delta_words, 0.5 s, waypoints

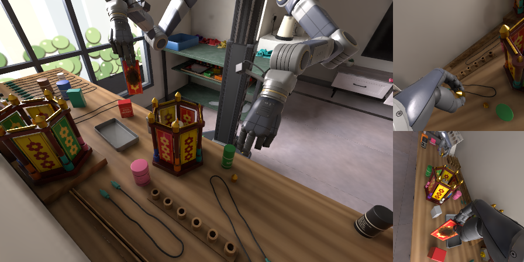R -238 255 700, 0 100 0, 30 0 -95, 0, tips 15 39 123, 23 50 125, 6 51 125, -10 43 56, -22 42 51. L 148 343 351, 0 100 0, 55 0 84, 11, tips 15 -32 124, 24 -57 125, 6 -58 125, -10 -41 57, -22 -41 52. Base. Camera 1307, 3 64 77, 100 -4 0

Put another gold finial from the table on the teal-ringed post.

R left 1t508549464i490467477m497472478r500500500l501499501 L left 80 up 43 away 62 cw 3 close 11t501491497i499504499m500505498r499497498l500499499 B500500500
